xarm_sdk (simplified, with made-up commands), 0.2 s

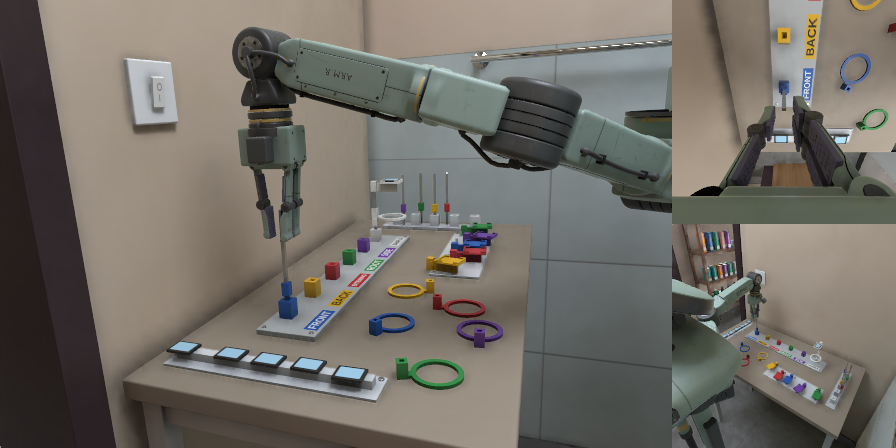R 758 316 157, 0 0 -100, -100 -6 0, 22. Base. Camera 364 935 324, 42 -88 -22, -90 -42 -5
arm.set_servo_cartesian([757.9, 316.1, 157.4, -180.0, 0.0, -86.8])
arm.set_gripper_position(156)
base.move(0.0, 0.0, 0.0)

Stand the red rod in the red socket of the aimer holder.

arm.set_servo_cartesian([754.7, 295.1, 178.4, -180.0, 0.0, -84.8])
